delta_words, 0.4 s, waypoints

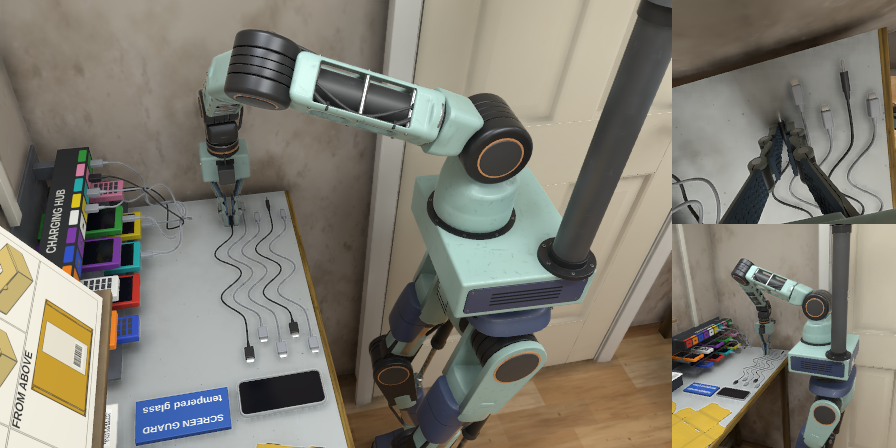R -201 909 1019, 0 100 0, 98 0 22, 7. Base. Camera 929, 2 67 74, 100 -3 0

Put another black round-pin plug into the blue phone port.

R right 12 up 118 near 76 ccw 25 close 7 B500500500
